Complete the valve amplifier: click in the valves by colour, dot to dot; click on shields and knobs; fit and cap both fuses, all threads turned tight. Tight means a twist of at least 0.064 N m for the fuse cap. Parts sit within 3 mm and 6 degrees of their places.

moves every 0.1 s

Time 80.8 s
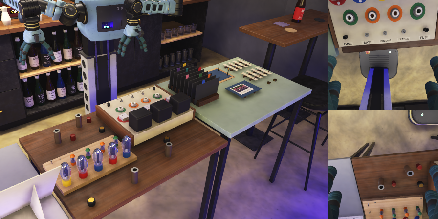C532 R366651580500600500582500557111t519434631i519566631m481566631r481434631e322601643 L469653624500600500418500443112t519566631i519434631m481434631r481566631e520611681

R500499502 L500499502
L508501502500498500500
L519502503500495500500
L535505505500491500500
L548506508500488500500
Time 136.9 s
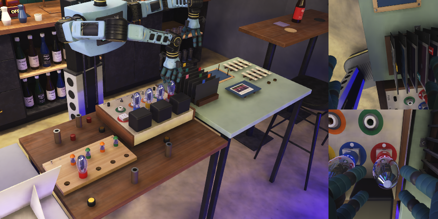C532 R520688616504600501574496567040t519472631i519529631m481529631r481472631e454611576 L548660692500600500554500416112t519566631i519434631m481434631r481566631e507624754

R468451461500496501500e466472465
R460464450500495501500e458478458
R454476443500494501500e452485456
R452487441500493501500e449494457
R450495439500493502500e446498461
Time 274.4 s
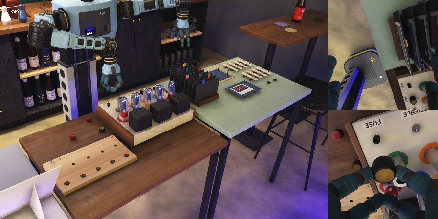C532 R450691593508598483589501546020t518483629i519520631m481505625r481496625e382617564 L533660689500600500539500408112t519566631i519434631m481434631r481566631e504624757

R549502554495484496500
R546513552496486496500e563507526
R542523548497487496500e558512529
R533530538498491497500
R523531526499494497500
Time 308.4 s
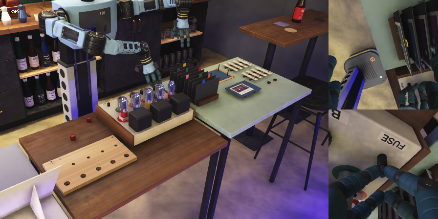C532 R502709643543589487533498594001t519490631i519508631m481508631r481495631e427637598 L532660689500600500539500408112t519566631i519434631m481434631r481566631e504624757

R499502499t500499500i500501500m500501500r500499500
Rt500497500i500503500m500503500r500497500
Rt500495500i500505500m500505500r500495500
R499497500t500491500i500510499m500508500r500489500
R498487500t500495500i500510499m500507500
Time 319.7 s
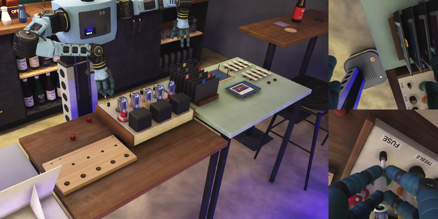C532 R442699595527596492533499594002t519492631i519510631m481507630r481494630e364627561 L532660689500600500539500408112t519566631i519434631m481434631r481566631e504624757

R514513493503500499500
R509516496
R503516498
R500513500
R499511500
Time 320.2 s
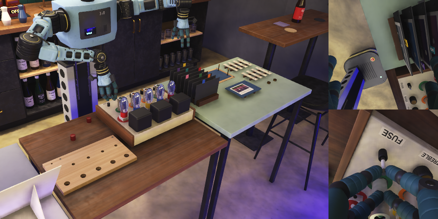C532 R445705594527596494533497594002t519492631i519510631m481507630r481494630e367630562 L533660689500600500539500408112t519566631i519434631m481434631r481566631e504624757

R498510500
R499510500
R499509500
hold
Rt500504499i499492497
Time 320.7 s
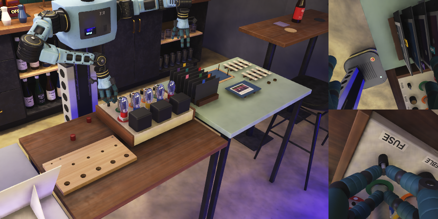C532 R445709594527596494533497594002t519492631i519510631m481507630r481494630e367632562 L533660689500600500539500408112t519566631i519434631m481434631r481566631e504624757

hold
Ri499492496
Ri499492496
Ri499492497
hold
hold
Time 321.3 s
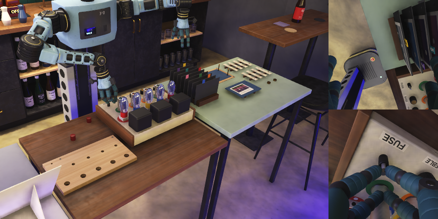C532 R445709594527596494533497594002t519491632i519510631m481507630r481494630e367632562 L533660689500600500539500408112t519566631i519434631m481434631r481566631e504624757

R498493501
R498483501
R494474503499500500500t500505498i499492497e496486500
R486472507498500501500i499492497
R484477508497500501500i499492497
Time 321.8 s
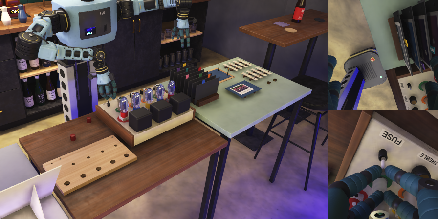C532 R444702595527596493533498594002t519491632i519509631m481507630r481494630e365628561 L533660689500600500539500408112t519566631i519434631m481434631r481566631e504624757

R488487506i499492497
Ri499492497
R497499500i499492497
Ri499492497
Ri499492497
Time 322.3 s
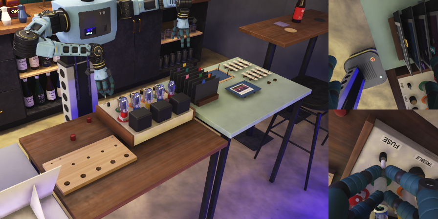C532 R441699596526596491533500594002t519491632i519510631m481507630r481494630e363627561 L533660689500600500539500408112t519566631i519434631m481434631r481566631e504624757

R500500500i499492497
R507503497i499492497
R513507494501500500500i499492497
R513513493i499492497
R508516496i498492497
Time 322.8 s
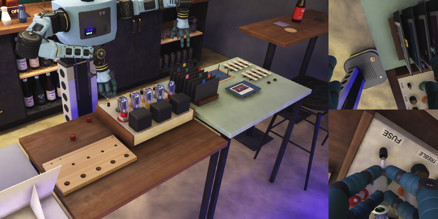C532 R445702594526596492533499594002t519491632i519510631m481507630r481494630e366628561 L533660689500600500539500408112t519566631i519434631m481434631r481566631e504624757

R503515498i498492497
R500512500i498492497
R499510500i498492497
R499509500i498492497
R499509500i498492497
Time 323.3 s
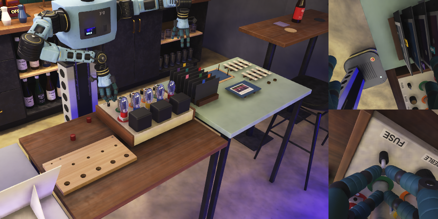C532 R445707594526596492533499594002t519491632i519510631m481507630r481494630e368630562 L533660689500600500539500408112t519566631i519434631m481434631r481566631e504624757

R498509500i498492497
R498506500i498492497
Ri498492497
R499501500i498492497
Ri498492497
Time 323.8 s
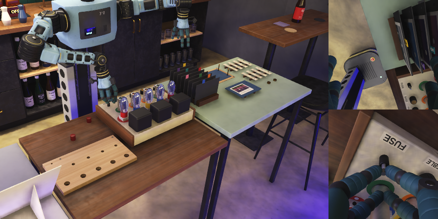C532 R445709594526596492533499594002t519492631i519510631m481507630r481494630e368631562 L533660689500600500539500408112t519566631i519434631m481434631r481566631e504624757

Ri498492497
Ri498492497
Rt500502499i499496498m500498499r500502499
R499501500t500499500i500499500m500501500r500501500
Rt500498500i500502500m500502500r500498500
R499502500t500496500i500504500m500504500r500496500
R499501500t500490500i500510500m500510500r500489500
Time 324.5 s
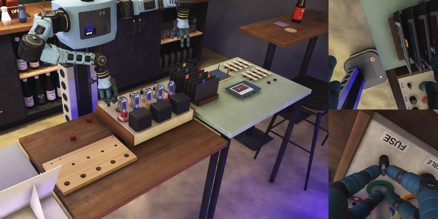C532 R445710594526596492533499594006t519489632i519512632m481509630r481492631e368632562 L533660689500600500539500408112t519566631i519434631m481434631r481566631e504624757

Rt500484499i500517499m500517500r500482500
R499494501i500513499
R499485501m500510500r500489500
R493475496500504500500
R482468486500510500500
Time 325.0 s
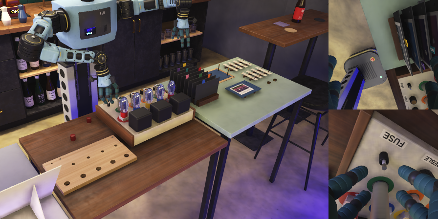C532 R445707594526596492533499594036t519474631i519526631m481525631r481475631e367630562 L533660689500600500539500408112t519566631i519434631m481434631r481566631e504624757

R471470473500519500500e463485503
R465479459500528501500
R463490449501534501500
R465499444501537501500
R469504447500532501500
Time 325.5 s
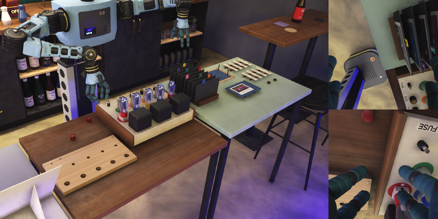C532 R434698579522596485563498578037t519473631i519527631m481526631r481474631e350626563 L532660689500600500539500408112t519566631i519434631m481434631r481566631e504624757

R474507457500524501500
R481506470500515501500
R489504484
hold
hold
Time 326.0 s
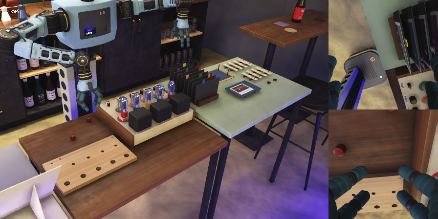C532 R426700564515597480582499557037t519473631i519527631m481526631r481474631e344627565 L532660689500600500539500408112t519566631i519434631m481434631r481566631e504624757

hold
hold
B498504500
B493515500
B487529499
B482540499
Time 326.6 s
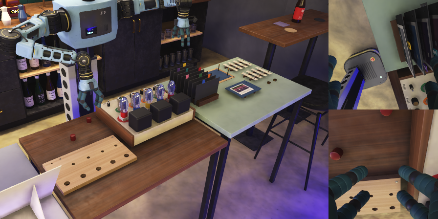C532 R427701568515597480582498557037t519473631i519527631m481526631r481474631e346627572 L534660693500600501539501408112t519566631i519434631m481434631r481566631e506624763

B479545499
B480543499
B484534499
B490521499
hold
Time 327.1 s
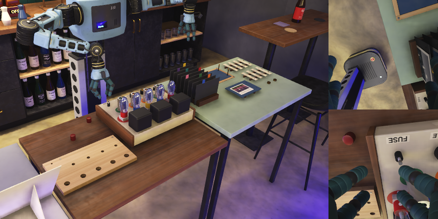C532 R436699592515597479582500557037t519473631i519527631m481526631r481474631e353627593 L543661717499600500539500408112t519566631i519434631m481434631r481566631e514624783

hold
hold
hold
hold
hold
